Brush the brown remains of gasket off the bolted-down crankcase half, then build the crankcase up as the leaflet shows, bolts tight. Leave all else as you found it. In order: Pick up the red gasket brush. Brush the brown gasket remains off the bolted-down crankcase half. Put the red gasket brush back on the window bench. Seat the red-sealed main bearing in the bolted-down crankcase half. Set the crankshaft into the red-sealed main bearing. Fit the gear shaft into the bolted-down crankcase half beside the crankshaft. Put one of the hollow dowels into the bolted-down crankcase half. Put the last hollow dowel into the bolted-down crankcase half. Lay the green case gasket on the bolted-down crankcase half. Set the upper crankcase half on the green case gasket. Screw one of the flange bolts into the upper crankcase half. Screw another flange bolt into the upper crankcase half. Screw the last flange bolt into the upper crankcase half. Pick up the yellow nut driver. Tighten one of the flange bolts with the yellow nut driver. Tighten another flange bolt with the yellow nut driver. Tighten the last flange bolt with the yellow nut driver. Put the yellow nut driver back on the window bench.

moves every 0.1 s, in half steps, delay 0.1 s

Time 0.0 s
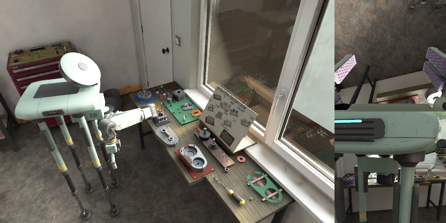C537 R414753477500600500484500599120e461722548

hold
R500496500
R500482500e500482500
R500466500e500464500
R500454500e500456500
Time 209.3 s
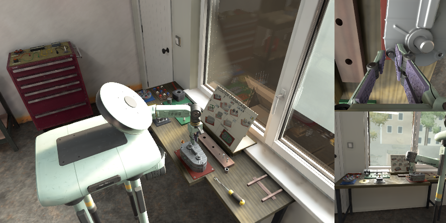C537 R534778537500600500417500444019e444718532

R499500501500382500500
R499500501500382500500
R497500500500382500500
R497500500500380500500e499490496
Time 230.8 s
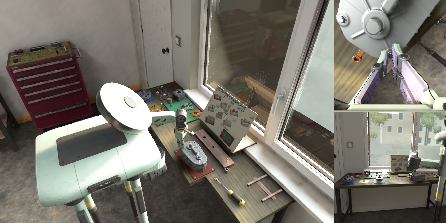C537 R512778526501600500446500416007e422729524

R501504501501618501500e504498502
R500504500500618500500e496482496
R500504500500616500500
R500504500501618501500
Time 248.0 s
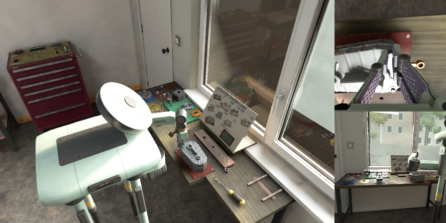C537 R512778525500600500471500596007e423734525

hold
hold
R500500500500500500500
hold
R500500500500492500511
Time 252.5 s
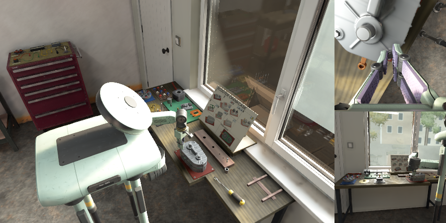C537 R512778526500600500427500432008e423731524

R501500499500620500500
R501500499500618500500e500498500
R500500500500618500500e497486497
R500500500500618500500
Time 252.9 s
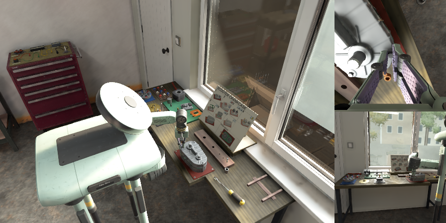C537 R512778526500600500401500516008e422730524

R500500500500616500500
R500500500500618500500
R500500500500620500500
R500500500500608500500
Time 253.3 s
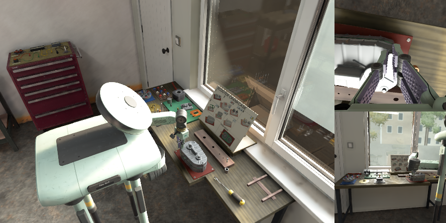C537 R512778526500600500451500587008e423733525

R500500500500570500500
R500500500500524500500
hold
hold
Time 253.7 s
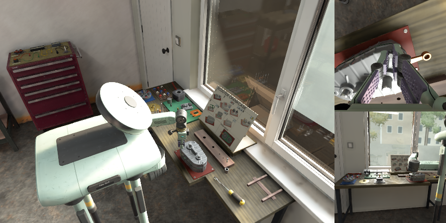C537 R512778526500600500491500600008e423737525

R500500500500456500510e492448491
R500498500500412500500
R501498501500396500500
R501500501500396500500e496464493
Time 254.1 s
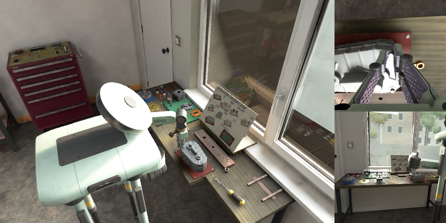C537 R512778525500600500451500587016e422729524

R501500501500400500500
R500500500500398500500
R500500500500400500500
R501500501500398500489
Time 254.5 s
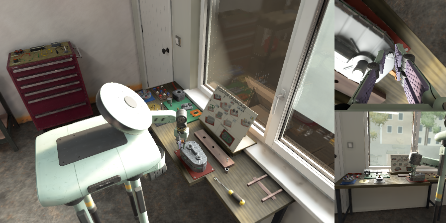C537 R512778526500600500404500528018e422722523

R500500503500398500500
R499500501501412499500
R500500500501478499500
R501500499499552499500
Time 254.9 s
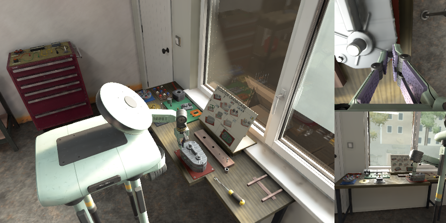C537 R512778526500600500407500464008e422716521

R501500499499584499500
R501500499500592500500
R501500499500594500500
R500500500500586500500
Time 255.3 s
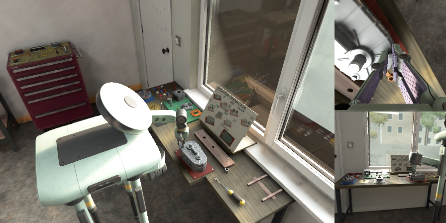C537 R512778526500600500403500524007e422721522

R500500500500554500500
R500500500500520500500
hold
hold
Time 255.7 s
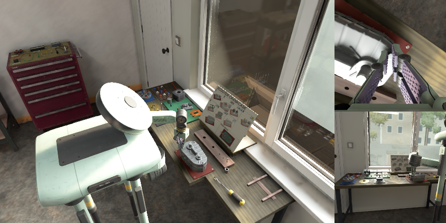C537 R512778526500600500416500554008e422724523

R500500500500500500520
hold
hold
hold
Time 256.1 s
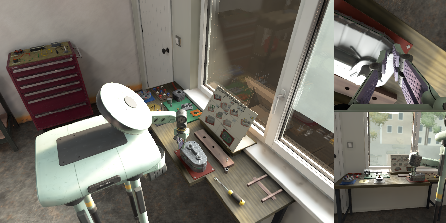C537 R512778525500600500416500554016e422724523

hold
hold
R500498500
R500486500
R503470500500498500500
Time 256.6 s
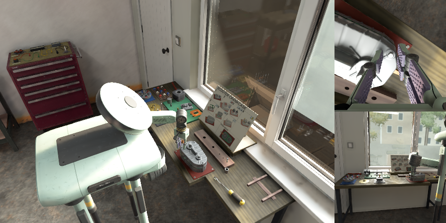C537 R512778526500600500416500554028e422724523

R514452495500486500500
R530444491500470500500
R559460484500440500500
R587480474500412500500e583430522
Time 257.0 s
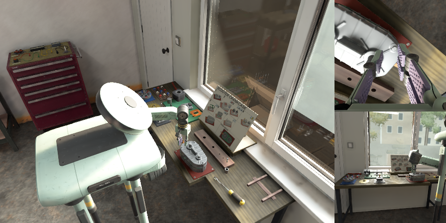C537 R515769525500600500410500544028e425718524

R602494469500398500500
R600498470501394499500
R600498470500394497500e602496529
R599500472500398497500e605530534
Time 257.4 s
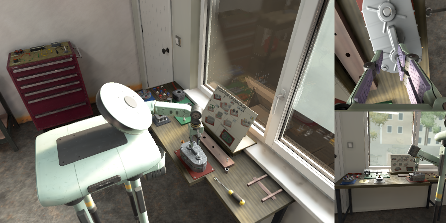C537 R536766519499600500404499473028e446703528

R600502473500396497500e608528526
R603502471501392499500e611504509
R603502468500392500500e610506502
R602502469500394497500e605498491
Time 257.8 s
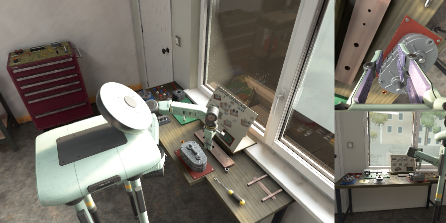C537 R558766512500600500452500412028e470707534

R595512473500402497500e593498486
R585524477501410499500e585520490
R562542484501434499500e564532496
R537554490501460499500
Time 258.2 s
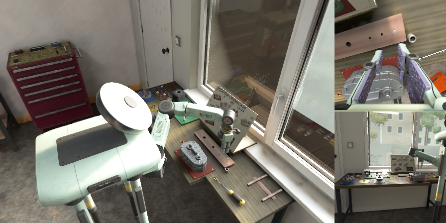C537 R579769506499600500525500403028e493709531

R517550495500480497500
R507538499500492497500
R501522501
R500508500500500500500
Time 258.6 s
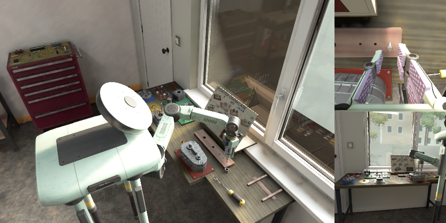C537 R584778504500600500543500410028e498714531

hold
hold
R500508503500500500492
R501518504
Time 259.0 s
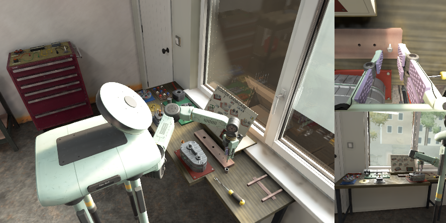C537 R585780504500600500544500410028e498715531

R500520503
R500518500
R500518500
R500516500
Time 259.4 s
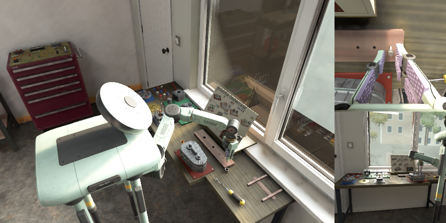C537 R585784505500600500544500410020e498716532

R500508500
hold
R500500500500500500488
hold
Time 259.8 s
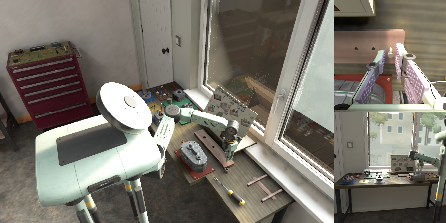C537 R585786505500600500544500410020e499717532

hold
hold
hold
hold
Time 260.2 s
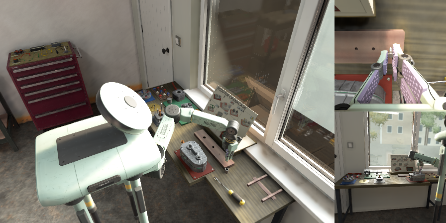C537 R585786505500600500544500410008e499717532

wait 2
R500486500
R500468500
R499448501
R497434500
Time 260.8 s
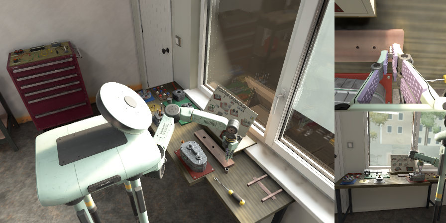C537 R585783505500600500544500410008e498716532

R493428498500494500500
R485428495500486500500
R465436489500470500500e470470497
R444448481500452500500e454486506
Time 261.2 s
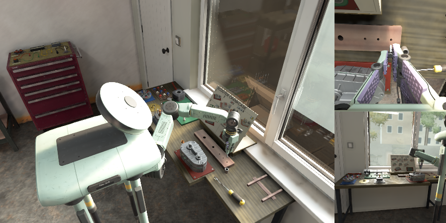C537 R583767505500600500548500412008e496708530

R419466474499432501500e436488510
R401484469499416501500e421500515
R393494466499410501500e413496509
R391500464499408501500e412496505
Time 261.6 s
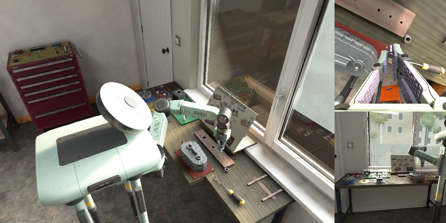C537 R566759499501600500583500445008e482706532

R402502467499418501500e421502502
R419504474499430501500e431496496
R447514483499452501500e454494494
R473520492499478501500
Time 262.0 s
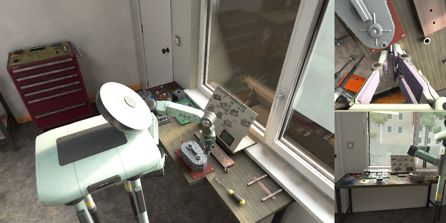C537 R545759492501600501600499503008e464705532

R492516497499494501500
R499506499499498501500
hold
hold
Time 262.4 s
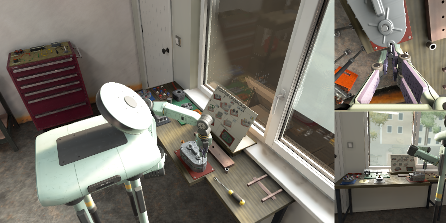C537 R542762491501600500599499513008e461705532

R501508501
R501514501
R500516500
R500516500
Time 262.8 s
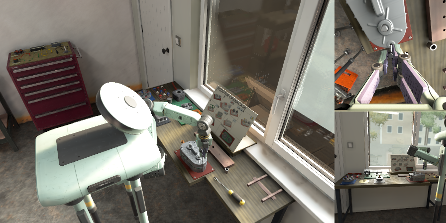C537 R542764491500600500599500513008e461705532

R500516500
R500512500
R500506500
R500502500
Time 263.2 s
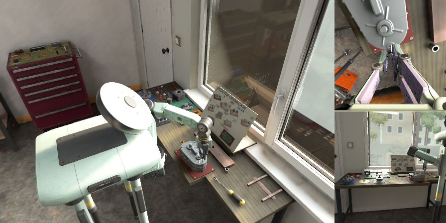C537 R542767491501600500599499513008e461706533

hold
hold
R500510500
R500522500
R500528500
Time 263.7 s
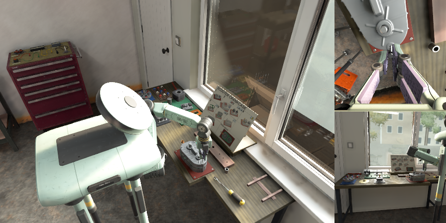C537 R542768491500600500599500513008e461707533

R499530499
R499530499
R499524499
R500518500
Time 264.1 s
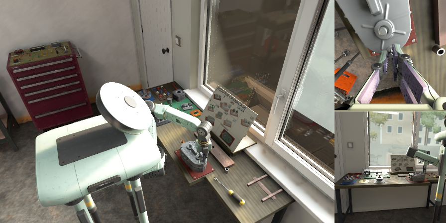C537 R542775491501600500599499513008e462709534

R499516501501508501500
R499508501501548501500
R499502501500592503500e507540513
R499502501499612501500
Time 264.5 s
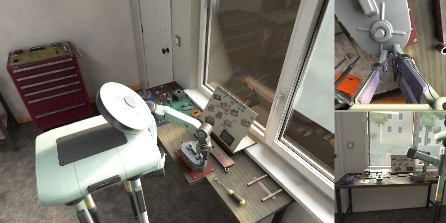C537 R542778491500600500600500499008e463711534

R499502501500616500500
R499502501500614500500
R499502501500614500500
R499502501500616500500
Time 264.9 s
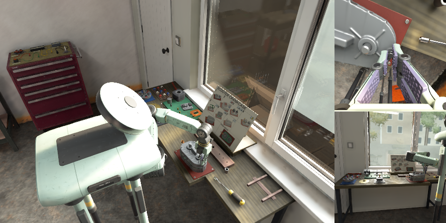C537 R542778491500600500565500424007e464720537

R499502501501616501500e511540506
R500502500501618501500
R500502500499616501500
R500502500499616501500e500498500
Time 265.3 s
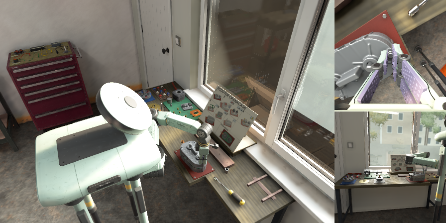C537 R542778491500600500483500401007e466728538

R500502500501614501500
R500502500501616501500
R500502500500618500500e497496500
R499502499500614500500
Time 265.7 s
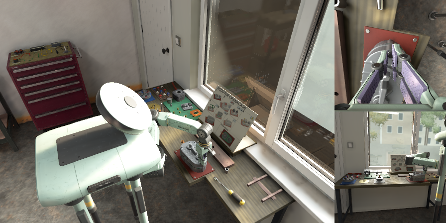C537 R543778491500600500413500450007e467730538

R499502499500616500500e503510500
R499502499499616501500e501498499
R499502499501614501500e500492500
R499504499501616501500
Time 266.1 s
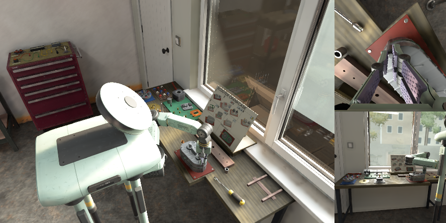C537 R543778491500600500406500534007e466729538

R497504500499614501500e497500500
R497504500499616501500e496492498
R497504500500614500500
R497504500500616500500
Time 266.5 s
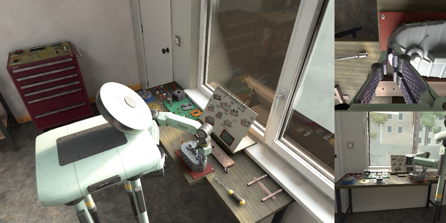C537 R543778491500600500465500594007e466729538

R497504500501606501500
R497502500501566501500
R497502500500522500500
hold
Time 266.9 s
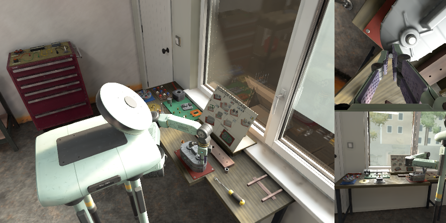C537 R542778491500600500536500593007e468734539

hold
R500500500499450501509
R500498500499400501500
R500498500500384500500
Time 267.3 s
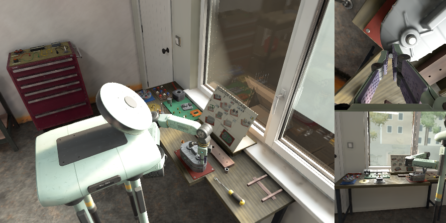C537 R542778491500600500523500597008e467733539

R500498503501380501500
R501498501500378500500
R501500501500380500500e493456493
R501500501500380500500
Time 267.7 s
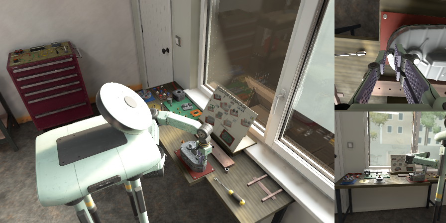C537 R542777491500600500439500579017e466726538

R501500501500382500500
R500500503500382500500
R500498503500382500500
R501498501499380499500
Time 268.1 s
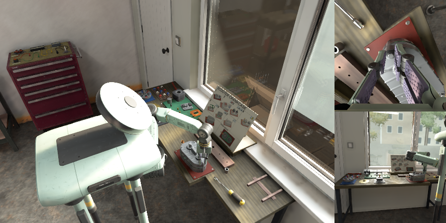C537 R543778491499600500400499502016e465716536

R500500500500382500500
R499500501500382500500e495482494
R499500501501382499500e494494497
R499502501500382500500e494506503
